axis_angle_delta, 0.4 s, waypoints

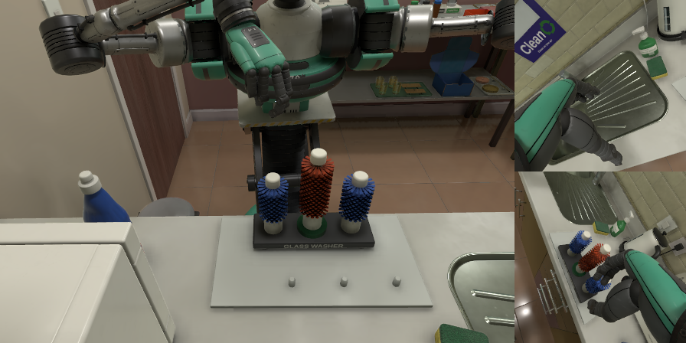R 365 -79 247, 0 -1 -100, 83 56 -1, 32, tips 15 23 124, 24 70 125, 6 70 125, -10 40 66, -22 39 59. L 518 354 322, 0 0 -100, -100 0 0, 96, tips 15 12 123, 21 -106 124, 4 -106 125, -13 -107 122, -28 -104 102. Camera 909 -119 546, -76 2 -64, 6 100 -4

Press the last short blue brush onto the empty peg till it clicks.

right position: -0.1 0.1 0.1; rotation: 0.03 0.98 0.18 0.3; gripper: 3.2; thumb: 0.0 0.0 0.0; index: 0.0 0.0 0.0; middle: 0.0 0.0 0.0; ring: 0.0 0.0 0.0; little: 0.0 -0.1 -0.1
left position: 0.0 0.0 0.0; rotation: 0.04 -0.56 0.83 0.1
